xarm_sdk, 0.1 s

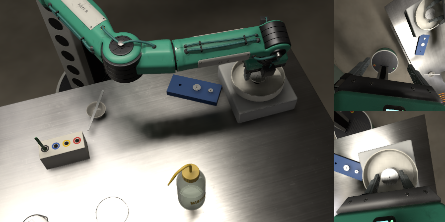R 717 -191 94, -15 20 -97, 81 59 0, 56. L 501 -10 317, 0 0 -100, 0 -100 0, 110. Camera 863 -990 1097, -28 48 -83, 91 42 -6
right.set_servo_cartesian([717.5, -191.3, 94.5, 180.0, -14.7, 126.4])
right.set_gripper_position(436)
left.set_servo_cartesian([500.5, -9.8, 317.1, -179.9, 0.1, -0.1])
left.set_gripper_position(850)

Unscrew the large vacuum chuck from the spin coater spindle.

right.set_servo_cartesian([718.9, -190.0, 94.2, 179.7, -15.2, 96.4])
left.set_servo_cartesian([500.9, -9.5, 316.9, -179.9, 0.0, -0.1])
